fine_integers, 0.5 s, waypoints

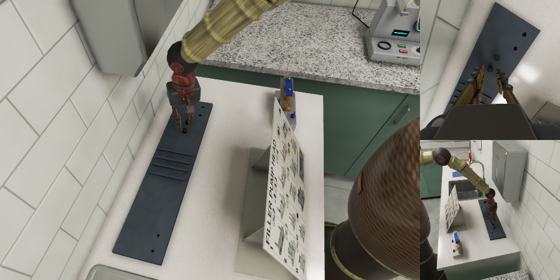R 770 -54 71, 11 -5 -99, -79 -60 -6, 28. Base. Camera 480 479 779, 21 -56 -81, -94 -33 -1
76961,-5363,7108,-28042,13947,-1831,2758,0,0,0

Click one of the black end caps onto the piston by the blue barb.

77204,-5409,3726,-28046,14753,-916,2757,-3,-5,0
